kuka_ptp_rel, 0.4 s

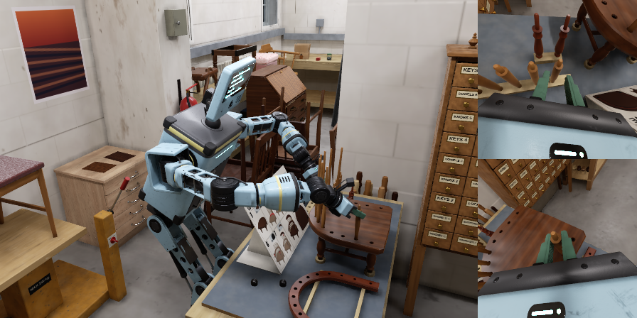R joints 121 30 -94 61 -76 36 -12, 776 -148 1040, 64 51 -58, 63 -78 0, 16. L joints 111 66 -103 118 -141 38 57, 571 265 898, 71 -28 -65, -36 -93 0, 30. Torso joints 407. Base. Camera 890 -1379 1755, -40 83 -39, 91 42 -2

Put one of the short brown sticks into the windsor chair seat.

R: PTP_REL {A1 -0.89, A2 0.02, A3 -0.11, A4 0.10, A5 -0.32, A6 -0.85, A7 -0.12}
R: GRIP(0.0)
